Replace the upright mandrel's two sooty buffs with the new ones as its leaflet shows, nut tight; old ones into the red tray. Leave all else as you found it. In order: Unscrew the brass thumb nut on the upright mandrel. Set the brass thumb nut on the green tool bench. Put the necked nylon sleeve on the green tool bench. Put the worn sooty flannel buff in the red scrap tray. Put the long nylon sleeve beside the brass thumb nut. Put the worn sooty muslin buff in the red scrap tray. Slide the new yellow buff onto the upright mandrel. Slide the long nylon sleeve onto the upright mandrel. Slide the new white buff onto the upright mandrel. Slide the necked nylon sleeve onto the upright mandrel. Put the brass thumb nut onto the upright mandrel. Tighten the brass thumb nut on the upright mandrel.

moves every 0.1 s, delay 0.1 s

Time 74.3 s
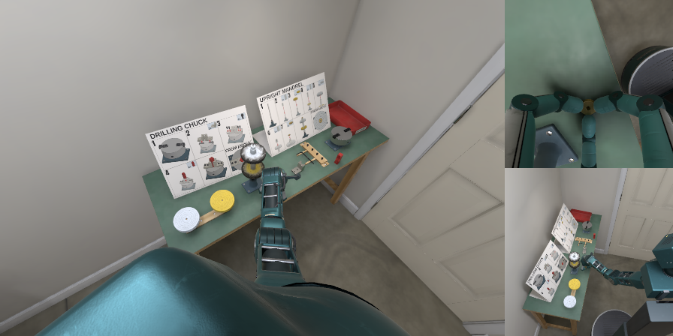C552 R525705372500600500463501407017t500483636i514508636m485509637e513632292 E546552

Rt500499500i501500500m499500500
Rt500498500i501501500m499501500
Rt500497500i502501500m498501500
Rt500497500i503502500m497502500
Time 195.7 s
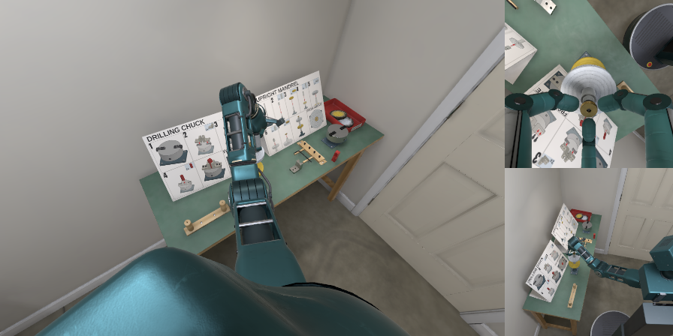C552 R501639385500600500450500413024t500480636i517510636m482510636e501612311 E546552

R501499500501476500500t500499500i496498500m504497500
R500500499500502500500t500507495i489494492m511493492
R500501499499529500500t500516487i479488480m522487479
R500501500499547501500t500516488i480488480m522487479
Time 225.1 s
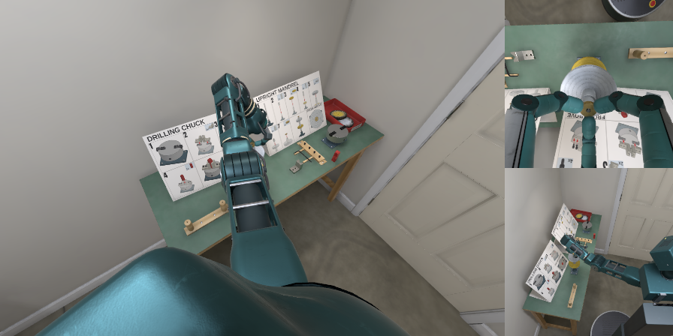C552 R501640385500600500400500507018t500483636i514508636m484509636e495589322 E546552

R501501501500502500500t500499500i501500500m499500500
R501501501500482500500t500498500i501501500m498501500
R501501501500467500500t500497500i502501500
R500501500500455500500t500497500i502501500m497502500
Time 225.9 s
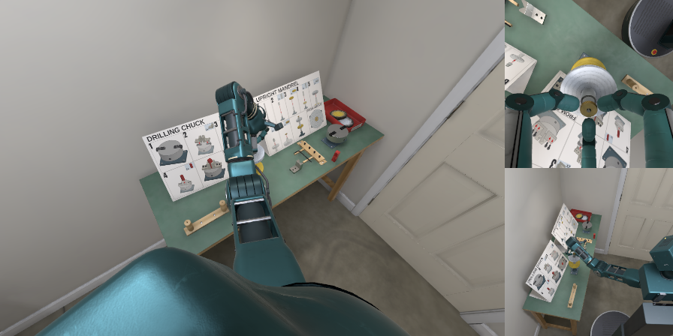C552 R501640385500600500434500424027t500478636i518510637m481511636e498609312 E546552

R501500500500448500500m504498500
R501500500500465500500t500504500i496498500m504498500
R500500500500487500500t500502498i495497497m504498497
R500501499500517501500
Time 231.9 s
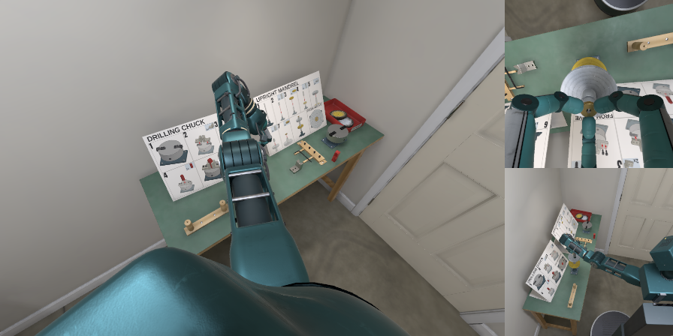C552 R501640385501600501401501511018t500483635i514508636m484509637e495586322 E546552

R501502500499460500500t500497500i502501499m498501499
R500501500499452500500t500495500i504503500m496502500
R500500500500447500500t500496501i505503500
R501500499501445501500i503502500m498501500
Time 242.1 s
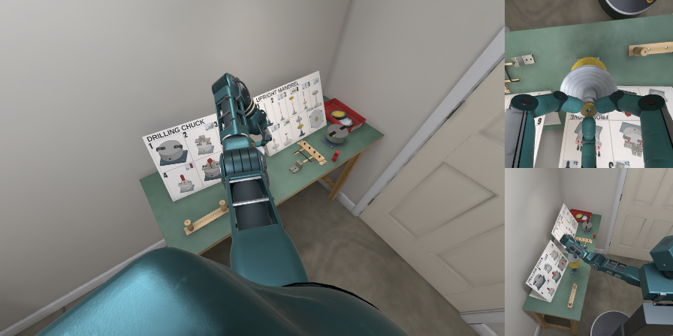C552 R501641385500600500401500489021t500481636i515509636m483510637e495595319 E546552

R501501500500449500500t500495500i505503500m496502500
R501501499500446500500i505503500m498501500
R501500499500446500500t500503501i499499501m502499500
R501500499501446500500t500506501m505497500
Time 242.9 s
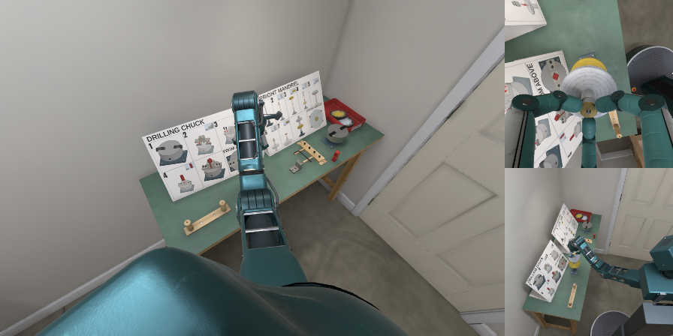C552 R501641385500600501480501402020t500482636i515509637m484509637e503614309 E546552

R501500499500503500500t500522483i474485472m527485471
R501500499500520500500t500519486i476486477m525486476
R500500499499540500500t500517489i479488481m522487480
R500500499499552500500t500519486i476486477m525486476
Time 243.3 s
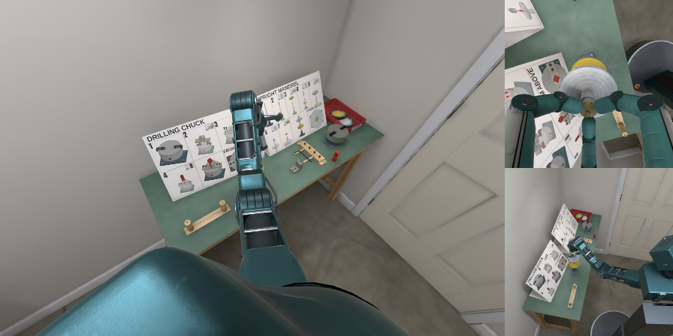C552 R501641385500600500454500411018t500483635i514508636m485509636e500612310 E546552

R500500500500555500500t500521484i474485473m527484472
R500500500500555500500t500523481i472484469m529483468
R501500500500554500500
R501500500500549500500
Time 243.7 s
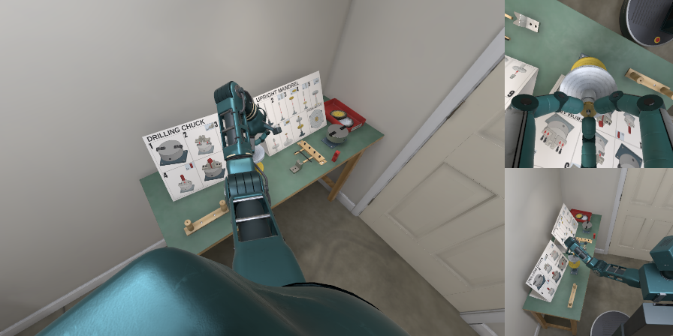C552 R501641385500600501405500470018t500483635i514508636m485509636e496601317 E546552

R501500500500543500500t500520485i475485475m526485474
R501500500500530500500t500510493i486492489m515491489
R501500500499514500500t500499500i499500500m501500500
R501500500499494500500i501500500m499500500
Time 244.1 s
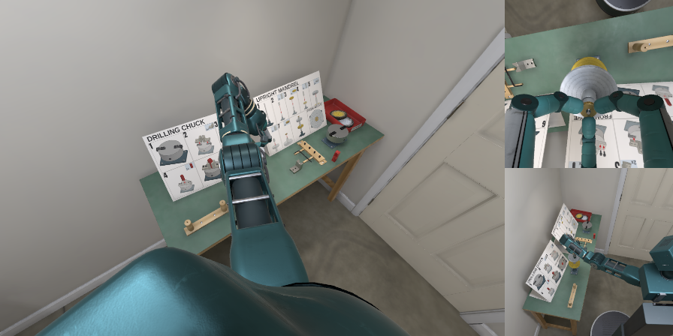C552 R501641385501600501401501512018t500483635i514508636m485509636e495589321 E546552

R501500500500476500500t500498500i502501500m499501500
R501501500500463500500t500497500m498501500
R501501500500453501500t500496500i503501500m497502500
R500501499500447501500i503502500m496502500
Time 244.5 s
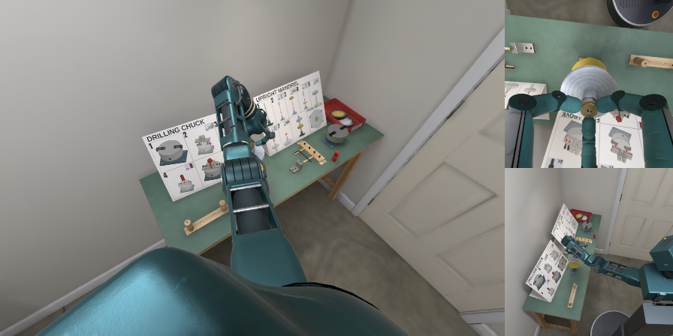C552 R501641385500600500406500466024t500480635i517510636m482510637e496601316 E546552

R501500499501445500500m498501500
R501500500501445500500t500505501i496498500m504497500
R501500500501446500500i496498500
R500500500501454500500i496498500
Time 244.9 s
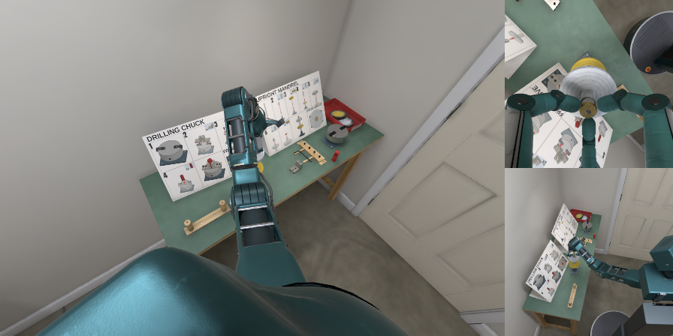C552 R501641385500600500457500410021t500482636i516509636m483510637e501613310 E546552

R500500500500474500500t500501499i497498499m504498498
Rt500511492i485491488m516491487
R500500499500499500500t500519484i476486476m526485474
R500500499500508500500t500518486i478487478m524486477
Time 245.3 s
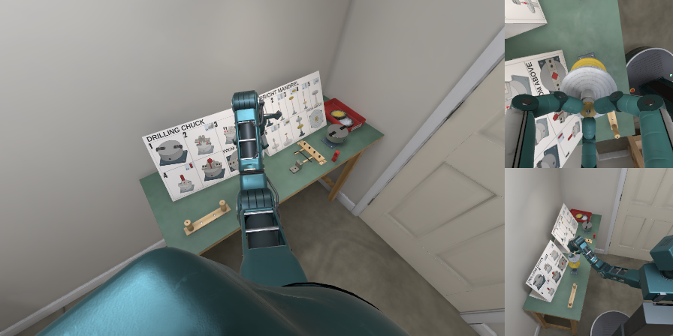C552 R501641385500600501479501402018t500483636i514508636m484509636e503614309 E546552

R500500499500528501500t500516487i479488480m523487479
R500500499500546501500t500519485i476486476m525485475
R500500499500554500500t500521483i474485473m528484471
R500500500499555499500t500522481i472484470m529483468
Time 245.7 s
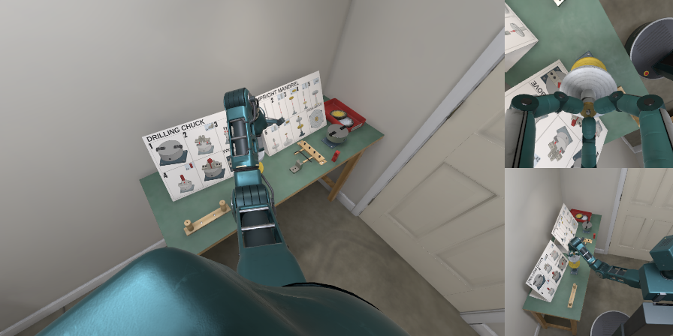C552 R501641385499600501432500427018t500483635i514508636m484509636e498610312 E546552

R500500500499556500500
R500500500500554500500t500521482i473484471m529483469
R500500500500548499500i473485472m528484471
R500500501500540499500t500516488i478488481m523487480
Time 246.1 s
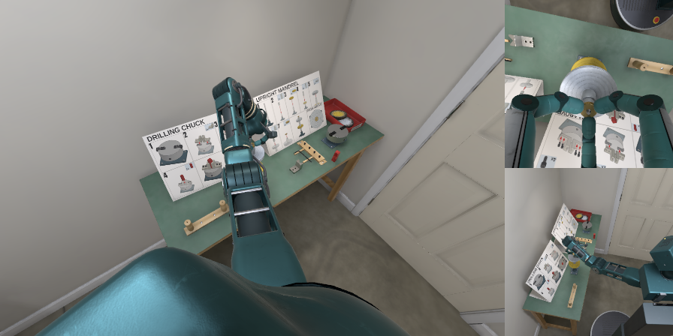C552 R501641385500600500400500491018t500484635i514508636m484509636e495595319 E546552

R501501501500525500500t500506496i491495494m509495494
R501501500500508500500t500499500i500500501m500500501
R501502501500488500500t500498500i501500500m499500500
R501502501500471501500t500498500i502501500m498501500
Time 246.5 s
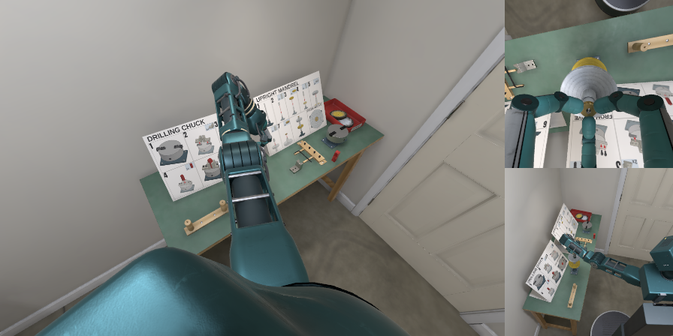C552 R501640385501600500400501505019t500483635i515508636m484509637e495590321 E546552

R501502500500458501500t500497500i502501500
R501501499500450500500t500495500i505503500m496502500
R501500500500446500500i505503501
R501500500500445500500t500501501i500500501m501499500
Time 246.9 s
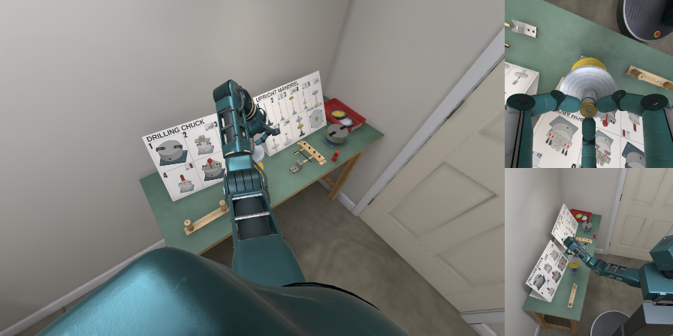C552 R501641385500600500419500442028t500478635i519511636m481511637e497606314 E546552

R501500500501445500500t500506501i496498501m504497500
R500500500501447500500
R501500500501462500500t500505500i495497500m505497500
R501500500500482500500t500505496i491495494m509495494
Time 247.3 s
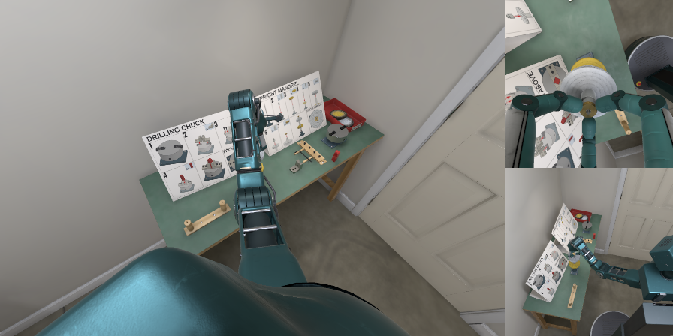C552 R501641385500600501475501403020t500483637i515509637m484510637e502614309 E546552

Rt500514489i480489482m521488482
R500501499t500521481i473484469m529483468
R500500499500516501500t500522481m529483468
R500500499500537501500t500521482i473485471m529483469
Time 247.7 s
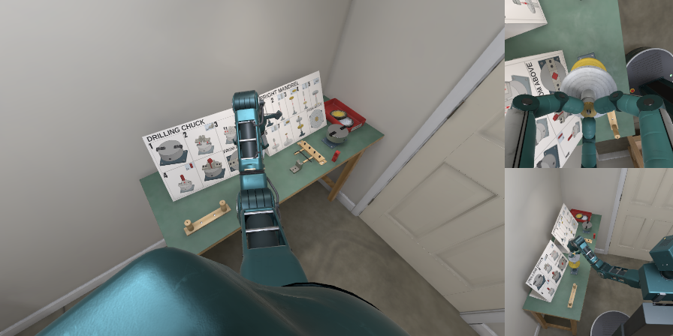C552 R501641385500600500473500404018t500484636i514508636m484509636e502614309 E546552

R500500499500551500500t500520483i474485472m528484470
R500501499500556499500t500519484i475486474m527484473
R500501499500556499500t500518485i476486476m526485474
R500502500499556500500t500517486i477487478m525486476
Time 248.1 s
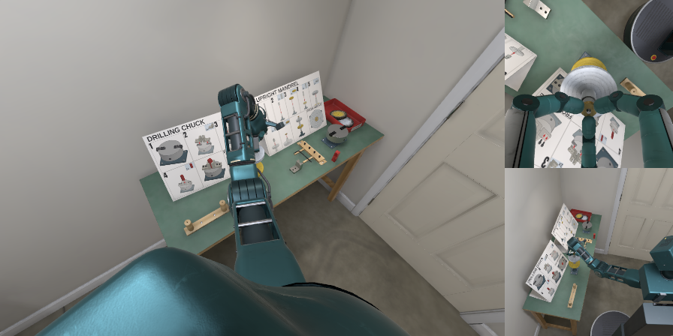C552 R501640385500600501415500447017t500484636i514508636m484509636e497606314 E546552

R500503500499552500500i478488479m524486477
R500503501499546499500t500516487
R500503500499536499500m523487478
R501503500500520499500t500517486i477487478m524486477
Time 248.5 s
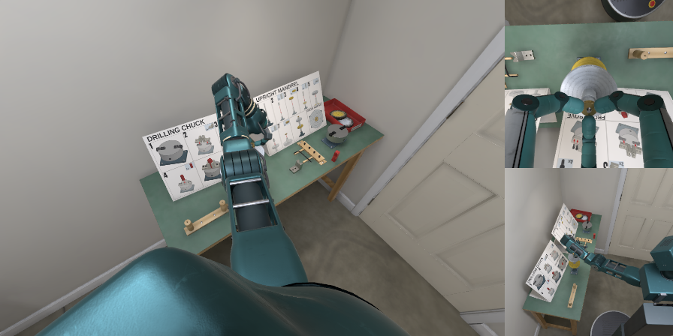C552 R501640385500600500400500507017t500484636i515508636m485509636e495588322 E546552

hold
hold
Rt500514489i480489483m521488482
Rt500506496i491495494m509495494
Rt500499500i500500501m501500500
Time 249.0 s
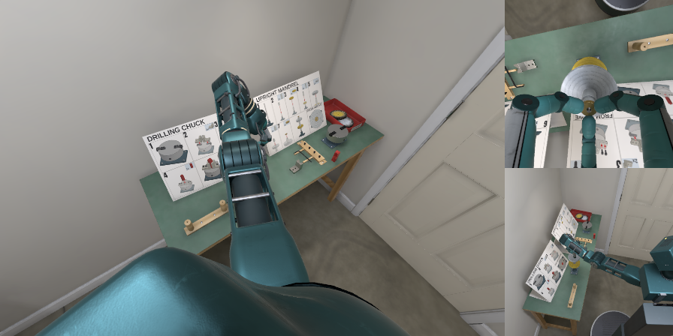C552 R501640385501600501401501511018t500484636i515508636m485509636e495586322 E546552

Ri501500500m499501500
Rt500498500i502501500m498501500
Rt500497500i503502500m497502500
Rt500494500i505503500m495503500
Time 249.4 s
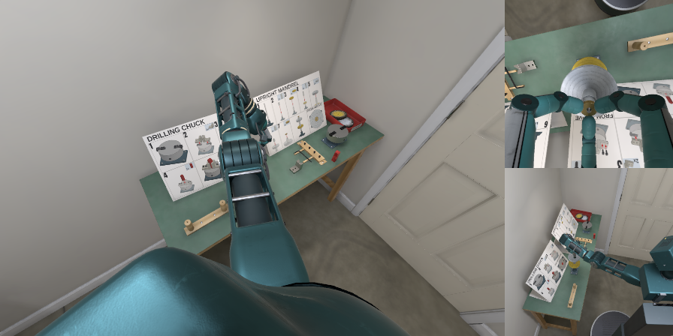C552 R501640385501600501401501513019t500483636i515509636m484509636e495586322 E546552

Rt500490500i510506500m491505500
Ri507504501m494504501
Rt500495501
hold
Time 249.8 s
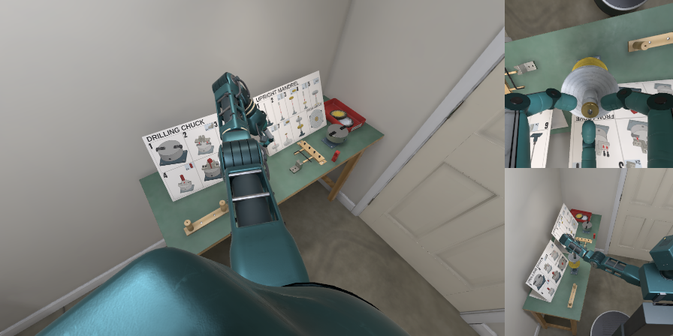C552 R501641385501600500401501513039t500472636i524514636m476514636e495586322 E546552

hold
hold
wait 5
R500501500
hold
